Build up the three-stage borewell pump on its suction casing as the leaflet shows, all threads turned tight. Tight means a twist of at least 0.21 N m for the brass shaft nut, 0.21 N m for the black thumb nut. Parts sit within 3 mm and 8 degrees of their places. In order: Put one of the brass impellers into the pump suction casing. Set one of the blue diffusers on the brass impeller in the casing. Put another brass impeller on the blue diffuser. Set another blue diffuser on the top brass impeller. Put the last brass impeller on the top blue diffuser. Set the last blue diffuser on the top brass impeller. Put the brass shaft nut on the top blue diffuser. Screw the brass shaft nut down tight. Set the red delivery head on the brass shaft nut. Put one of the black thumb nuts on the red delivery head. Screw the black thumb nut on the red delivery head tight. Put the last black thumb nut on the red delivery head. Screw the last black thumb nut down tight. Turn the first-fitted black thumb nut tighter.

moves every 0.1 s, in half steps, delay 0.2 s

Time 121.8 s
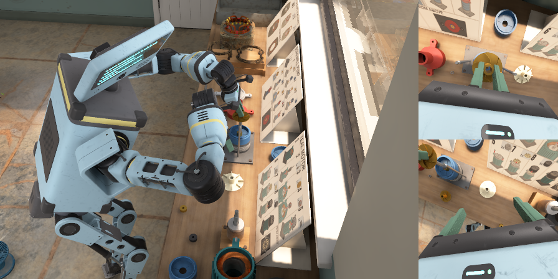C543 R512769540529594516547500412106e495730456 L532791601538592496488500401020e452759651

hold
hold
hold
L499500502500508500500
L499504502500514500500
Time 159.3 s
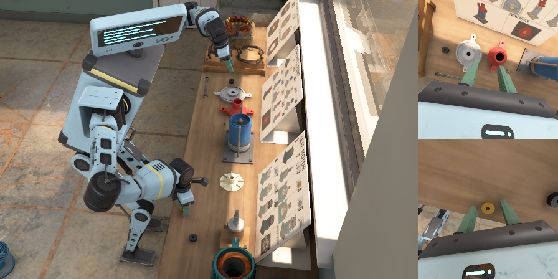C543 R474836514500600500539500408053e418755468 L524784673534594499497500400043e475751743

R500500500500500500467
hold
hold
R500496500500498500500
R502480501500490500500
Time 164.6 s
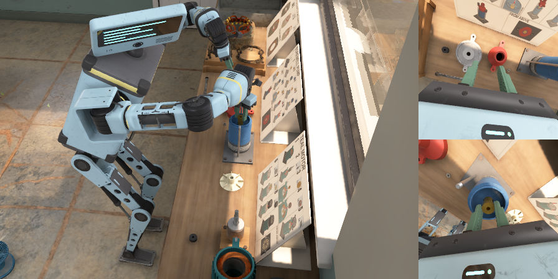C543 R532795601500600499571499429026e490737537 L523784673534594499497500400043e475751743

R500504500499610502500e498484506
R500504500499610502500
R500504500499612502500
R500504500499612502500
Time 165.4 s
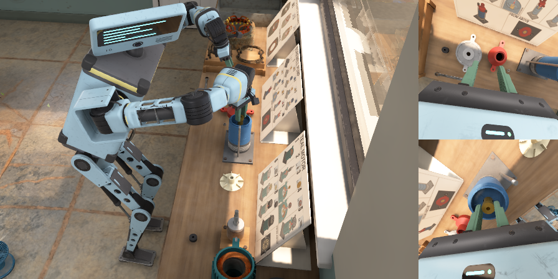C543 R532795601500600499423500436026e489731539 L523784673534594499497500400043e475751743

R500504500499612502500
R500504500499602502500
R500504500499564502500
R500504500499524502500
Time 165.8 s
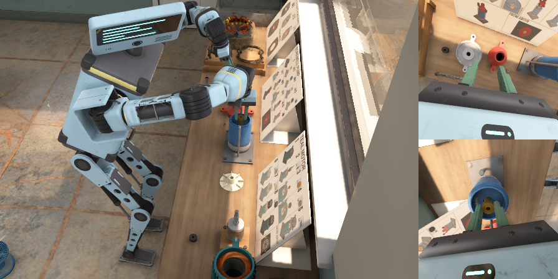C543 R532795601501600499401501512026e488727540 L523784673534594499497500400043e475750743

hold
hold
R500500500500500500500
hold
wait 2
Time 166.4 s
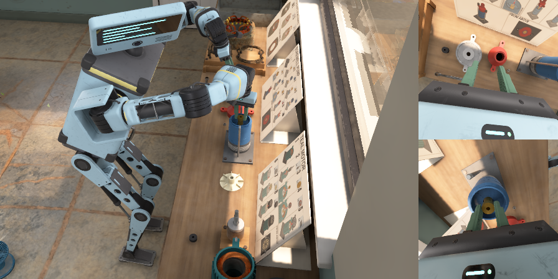C543 R532795601500600499405501532026e487726541 L524784673534594499497500400043e475750743

R500502500500448500510e507520494
R500502500500398500508
R501502498500382500500
R500502500500380500500
R500500500500380500500
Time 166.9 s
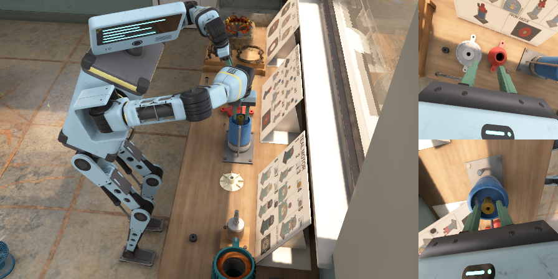C543 R532795601500600499400500495034e488729540 L524784673534594499497500400043e475750743

R500500500500380500500
R500500500502380501500
R500502500502380501500
R500500500500380500500
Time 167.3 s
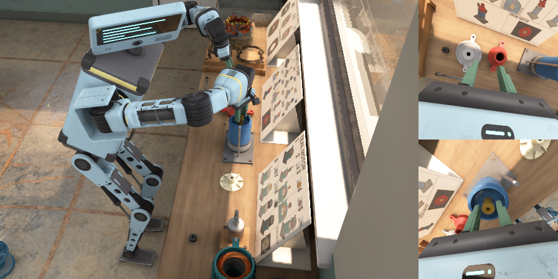C543 R532795601500600499441499419034e489733539 L524784673534594499497500400043e475750743

R500500500501380498500
R500500500501380498500e501504498
R500500500500380500500
R499500502500380500500
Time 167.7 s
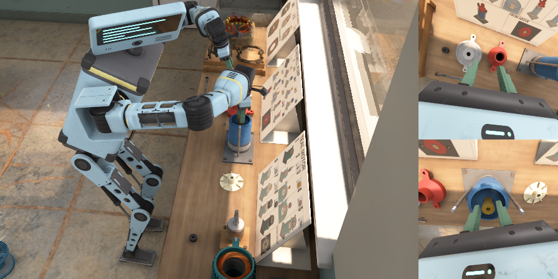C543 R532795601500600499527499404034e489737538 L524784673534594499497500400043e475750743

R500502500502380501500
R501500498502384501500
R500500500500386500500
R499500502501386498500
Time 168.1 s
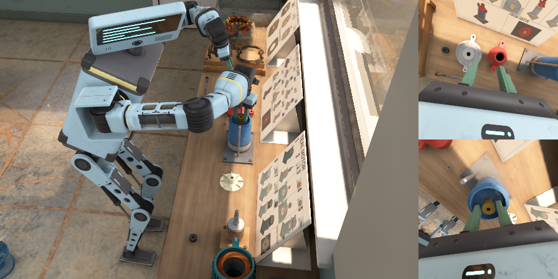C543 R532796601500600499592500461034e490738538 L524784673534594499497500400043e475750743

R499502502502384501500
R501500498500386500500
R500500500500386500500
R500500500500386500500
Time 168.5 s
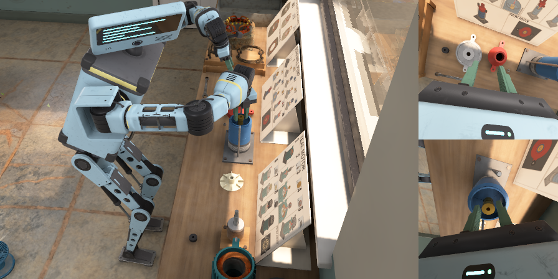C543 R532795601500600499590500544034e490741537 L524784673534594499497500400043e475750743

R500500500500386500500
R500500500500386500500e499500497
R500500500502386501500
R500500500502386501500
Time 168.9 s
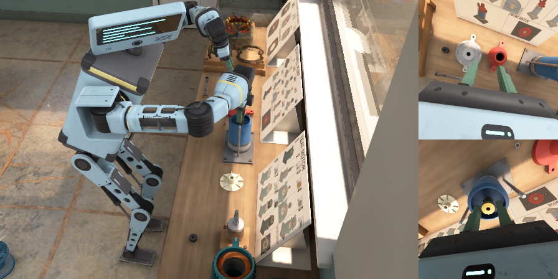C543 R532795601500600499526501597034e490743537 L524784673534594499497500400043e475750743

R500500500500386500500
R500500500501408498500
R500500500501452498500
R500500500500486500500
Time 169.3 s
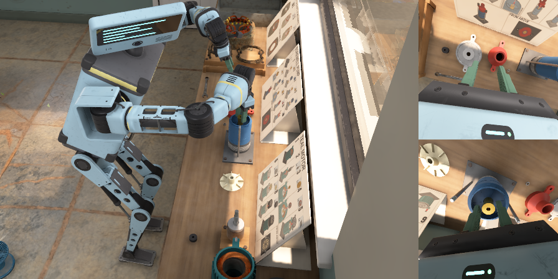C543 R532796601500600499444501583034e490744537 L524784673534594499497500400043e475750743

hold
hold
R500502500500550500466
R500502500500598500500
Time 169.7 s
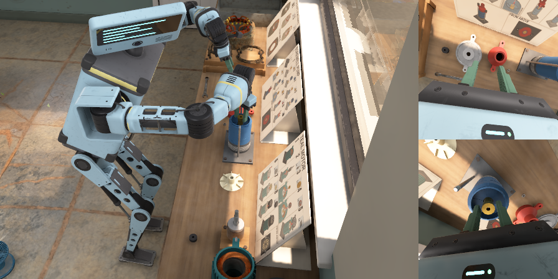C543 R532795601500600499427501569034e490744537 L524784673534594499497500400043e475750743

R500500500500618500500e501490503
R500500500499620502500
R500500500499618502500
R500500500498618499500
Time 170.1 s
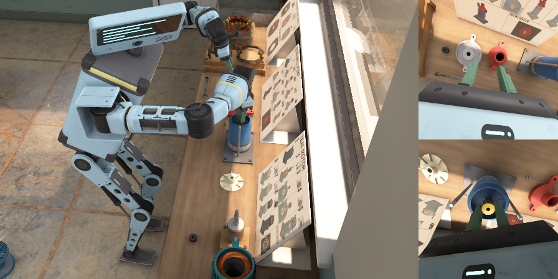C543 R532796601500600499477501597027e490743537 L524784673534594499497500400043e475750743

R500500500498620499500
R500500500499620502500e499490502
R500500500499618502500
R500500500499618502500
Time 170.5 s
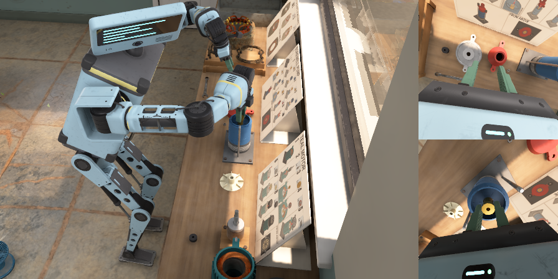C543 R532796601500600499561501579027e490742537 L524784673534594499497500400043e475750743

R500500500497618501500
R500500500497620501500
R500500500499620502500e497486501
R500500500500618500500
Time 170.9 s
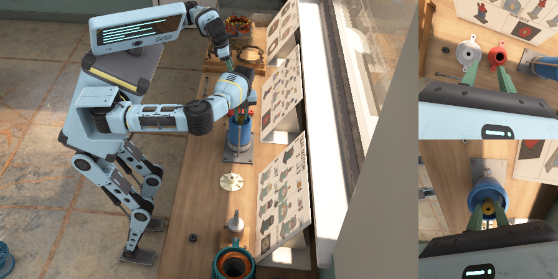C543 R532796601500600499600500503027e490740537 L524784673534594499497500400043e475750743

R500500500500618500500
R500500500499620502500
R500500500499620502500
R500500500500618500500
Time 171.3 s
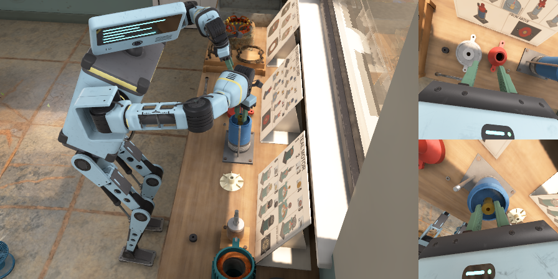C543 R532796601500600499565499424027e490738537 L524784673534594499497500400043e475750743

R500500500500618500500e497484501
R500500500499618502500
R500500500497620501500
R500500500497620501500
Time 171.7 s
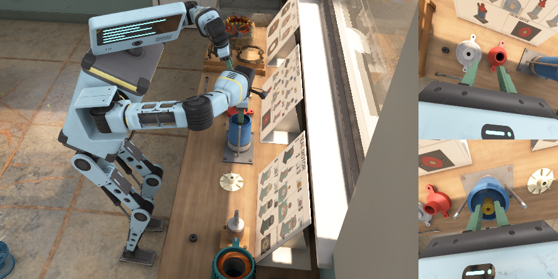C543 R532796601500600499482499402027e489735538 L524784673534594499497500400043e475750743

R500500500497618501500
R500500500499618502500e496480505
R500500500499620502500
R500500500497612501500
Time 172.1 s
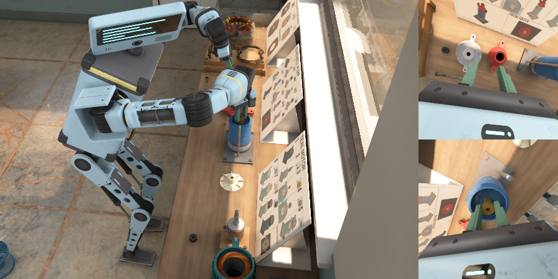C543 R532796601500600499412500452027e489733539 L524784673534594499497500400043e475750743

R500500500499570502500
hold
hold
R500500500500500500500
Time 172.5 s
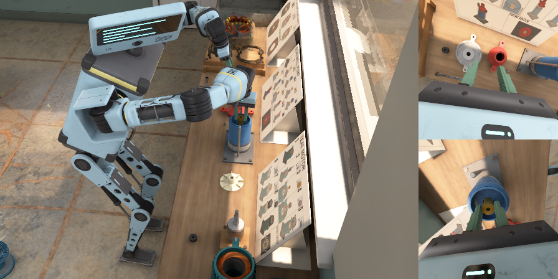C543 R532796601500600499403500524027e488729540 L524784673534594499497500400043e475750743

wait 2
R500500500500450500510
R500500500500400500507
R500500500500382500500
R500500500500382500500
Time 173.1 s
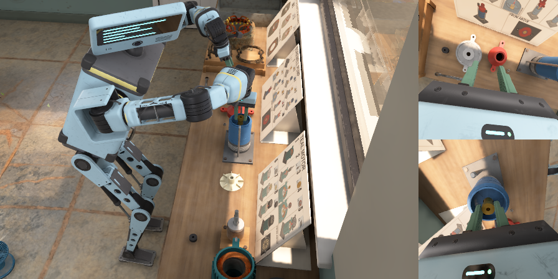C543 R532796601500600499401500511029e488730540 L524784673534594499497500400043e475750743

R500500500502382501500
R500498500502382501500
R500500500501380498500
R500500500501380498500e501504498
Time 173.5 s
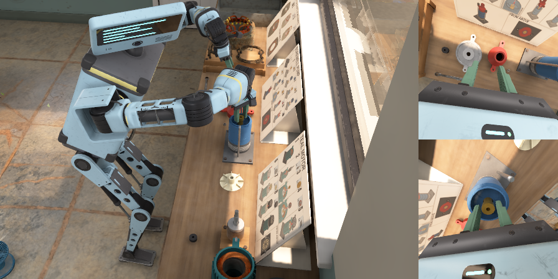C543 R532796601500600499428499431034e489734539 L524784673534594499497500400043e475750743

R500500500500382500500
R500498500500382500500
R500500500502380501500
R501500498502380501500
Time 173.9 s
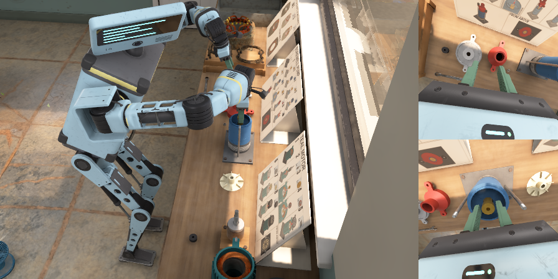C543 R532796601500600499509499400034e489735538 L524784673534594499497500400043e475750743

R500500500501382498500
R500500500501382498500
R500500500500380500500
R500500500500380500500
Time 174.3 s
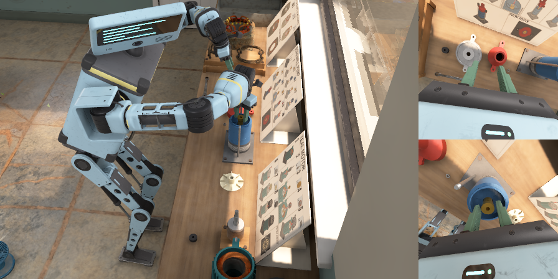C543 R532796601500600499583499444034e490738537 L524784673534594499497500400043e475750743

R499500502500380500500
R500500500502382501500e500502500
R500500500502382501500
R500500500500380500500
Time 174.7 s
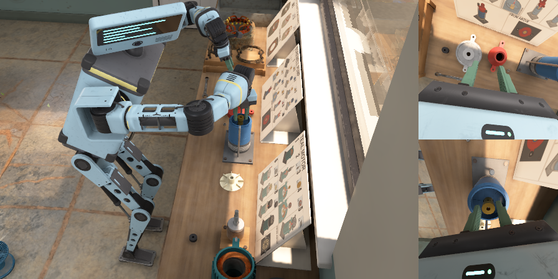C543 R532796601500600499595500530034e490741537 L524784673534594499497500400043e475750743

R500502500500380500500
R500500500501382498500
R500500500501382498500
R500498500500380500500
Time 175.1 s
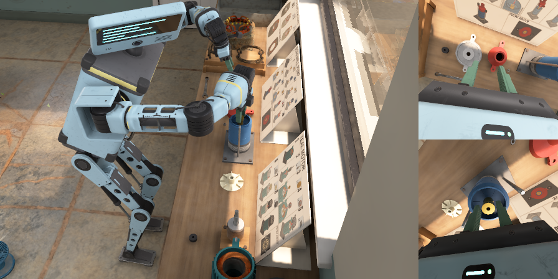C543 R532796601500600499537501593034e490742537 L524784673534594499497500400043e475750743

R500498500500380500500
R500500500500390500500
R500500500500430500500
hold
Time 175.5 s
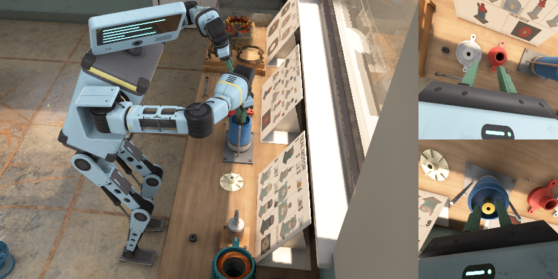C543 R532795601500600499451501587034e490744537 L524784673534594499497500400043e475750743

R500500500500496500500
hold
hold
R500502500500550500466
